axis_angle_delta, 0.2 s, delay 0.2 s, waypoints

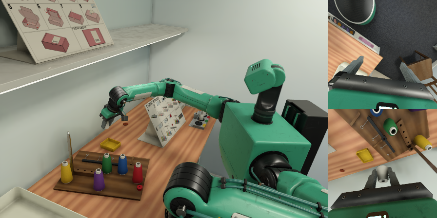R 698 -311 248, 33 -25 -91, 60 80 1, 33. L 433 489 385, 0 0 -100, 0 100 0, 110. Base. Camera 515 779 881, -9 -90 -43, -99 6 8

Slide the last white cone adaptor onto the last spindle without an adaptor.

right position: -9.7 -4.8 -0.2; rotation: 0.02 0.03 -1.00 10.9; gripper: 2.3
left position: 0.0 -0.1 0.0; rotation: 0.70 -0.71 0.03 0.1
base: 0.0 -0.1 0.0
